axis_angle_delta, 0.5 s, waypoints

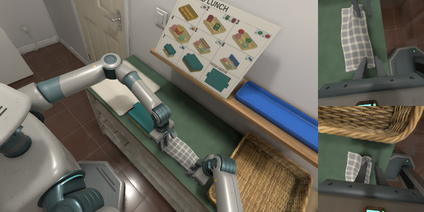R 492 -421 18, 0 24 -97, -100 -1 0, 28. L 491 -238 18, 0 -25 -97, -100 0 0, 28. Base. Camera 171 -380 825, 49 34 -80, 69 -72 11

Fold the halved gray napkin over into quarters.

right position: -2.7 0.0 0.5; rotation: -0.97 0.08 -0.24 0.1; gripper: 2.8
left position: -2.9 0.0 0.9
base: 0.0 0.0 0.0
